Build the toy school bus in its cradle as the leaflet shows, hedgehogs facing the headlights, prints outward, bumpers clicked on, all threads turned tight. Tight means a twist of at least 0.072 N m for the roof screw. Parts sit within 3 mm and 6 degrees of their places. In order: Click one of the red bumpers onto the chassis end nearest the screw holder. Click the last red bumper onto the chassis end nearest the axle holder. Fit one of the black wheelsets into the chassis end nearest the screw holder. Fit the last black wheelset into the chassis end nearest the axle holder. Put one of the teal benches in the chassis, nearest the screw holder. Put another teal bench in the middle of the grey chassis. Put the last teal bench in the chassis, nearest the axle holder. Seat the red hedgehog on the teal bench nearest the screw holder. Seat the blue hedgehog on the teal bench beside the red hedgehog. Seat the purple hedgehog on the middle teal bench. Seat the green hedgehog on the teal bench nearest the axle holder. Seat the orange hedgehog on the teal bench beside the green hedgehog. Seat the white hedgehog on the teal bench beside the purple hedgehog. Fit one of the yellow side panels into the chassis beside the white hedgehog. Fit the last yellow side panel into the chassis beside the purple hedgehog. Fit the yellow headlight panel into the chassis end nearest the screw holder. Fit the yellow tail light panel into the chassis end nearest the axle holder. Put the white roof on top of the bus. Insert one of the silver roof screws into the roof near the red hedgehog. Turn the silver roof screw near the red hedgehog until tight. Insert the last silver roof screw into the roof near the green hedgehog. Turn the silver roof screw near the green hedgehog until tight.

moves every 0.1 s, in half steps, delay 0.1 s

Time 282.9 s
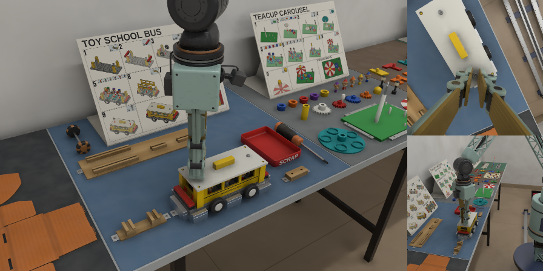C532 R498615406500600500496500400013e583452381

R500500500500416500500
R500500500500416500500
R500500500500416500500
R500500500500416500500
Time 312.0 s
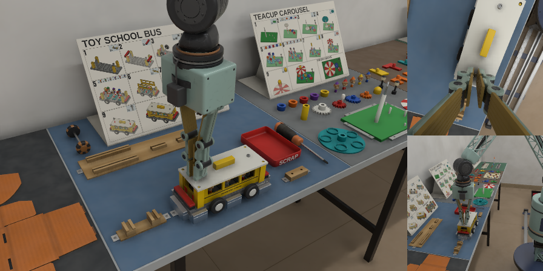C532 R498616405500600500562500422007e583453381

R500502500500584500500
R500502500500582500500
R500502500500576500500
R500502500500548500500
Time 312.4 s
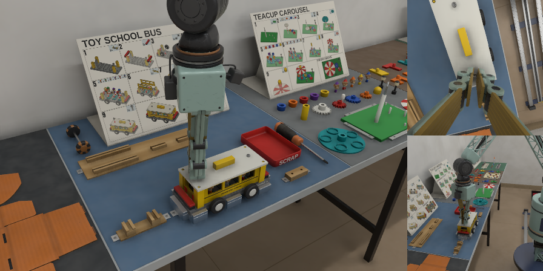C532 R498616406500600499506500400007e583453381

R500502500500518500500
hold
hold
R500502500500500500511
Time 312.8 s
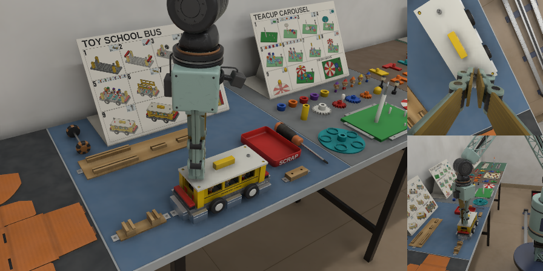C532 R498616406500600500492500400007e583453381

hold
hold
hold
R501496498
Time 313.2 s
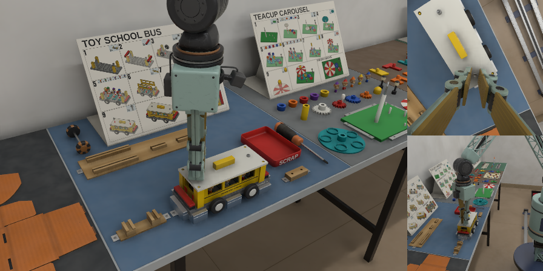C532 R498616406500600500491500400018e583452381

R501482498
R500456500500498500540
R499428502500500500540
R500408500500500500540
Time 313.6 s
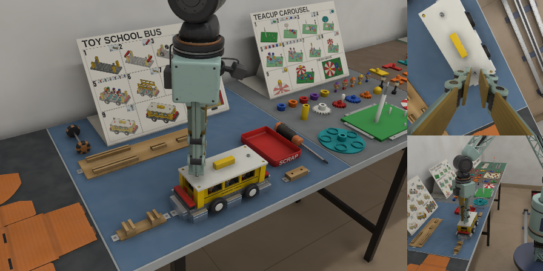C532 R498609405500600500492500400018e585451380

R500400500500500500539
R500414500
R497438501
R498470499
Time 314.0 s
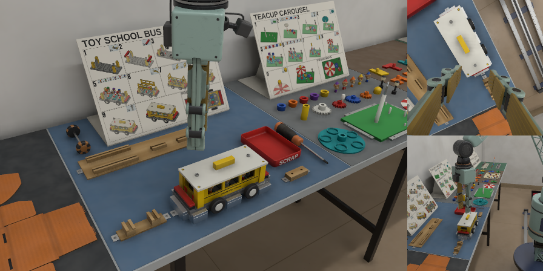C532 R499590405499600500491500400060e595443377

R498488499
hold
hold
hold
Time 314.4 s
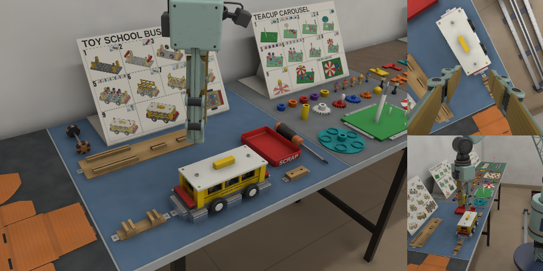C532 R498588405499600500492500400060e596443377

hold
hold
hold
hold
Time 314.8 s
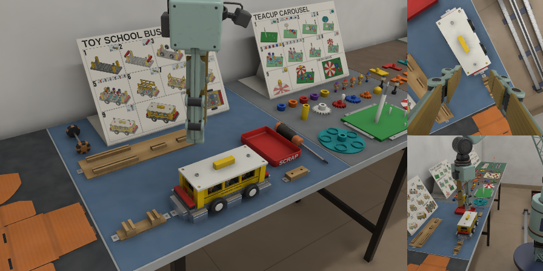C532 R498588405500600500492500400060e596443377

hold
hold
hold
hold
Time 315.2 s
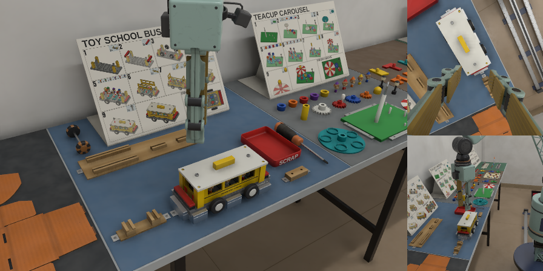C532 R498588405500600500492500400060e596443377

done
